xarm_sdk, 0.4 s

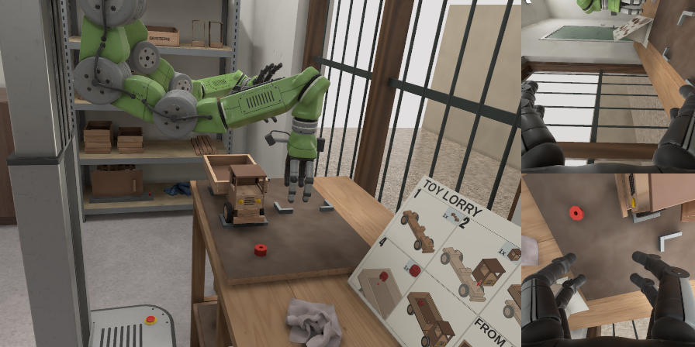R 500 -282 968, -1 1 -100, 23 97 1, 78, tips 18 -52 147, 18 42 147, -18 42 147, -18 -43 147. L 590 222 1109, 33 -94 0, 0 0 -100, 126, tips 18 97 130, 18 -97 132, -18 -98 131, -18 98 132. Base. Camera 136 -1144 1364, 28 89 -36, 96 -27 8
right.set_servo_cartesian([500.4, -282.0, 968.3, 179.6, -0.5, 166.4])
right.set_gripper_position(524)
right.move_thumb(18.1, -52.2, 147.2)
right.move_index(18.4, 41.5, 146.8)
right.move_middle(-18.4, 41.6, 146.7)
right.move_ring(-18.4, -42.7, 146.9)
left.set_servo_cartesian([589.9, 221.6, 1109.1, -89.8, -0.1, -160.7])
left.set_gripper_position(850)
left.move_thumb(18.3, 97.3, 130.3)
left.move_index(18.4, -96.6, 132.2)
left.move_middle(-18.4, -98.0, 131.5)
left.move_ring(-18.4, 97.8, 131.8)
base.move(0.0, 0.0, 0.0)

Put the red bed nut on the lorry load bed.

right.set_servo_cartesian([443.7, -328.8, 910.3, 180.0, -0.1, 191.2])
right.set_gripper_position(311)
right.move_thumb(18.1, -36.4, 147.2)
right.move_index(18.4, 22.8, 146.8)
right.move_middle(-18.4, 22.8, 146.8)
right.move_ring(-18.4, -24.2, 147.0)
left.set_servo_cartesian([589.9, 221.4, 1109.2, -89.7, -0.2, -160.7])
left.move_index(18.4, -97.0, 131.5)
left.move_middle(-18.4, -97.3, 131.4)
left.move_ring(-18.4, 97.8, 131.9)
base.move(0.0, 0.1, 0.0)
